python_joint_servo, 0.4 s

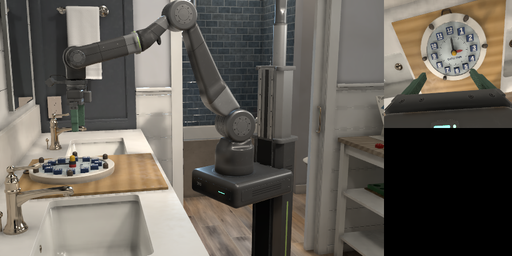R joints 17 36 68 0 76 14, 567 -224 1086, 0 0 -100, -52 -85 0, 110. Torso joints 488. Base. Camera 1070 1091 1315, -59 -79 -17, -80 60 0
arm.servo_j([0.297, 0.625, 1.192, -0.002, 1.321, 0.250])
arm.gripper.move(0.110)
torso.move(0.488)
base.move(0.000, 0.000, 0.000)

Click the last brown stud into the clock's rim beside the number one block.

arm.servo_j([0.295, 0.622, 1.195, 0.001, 1.325, 0.251])
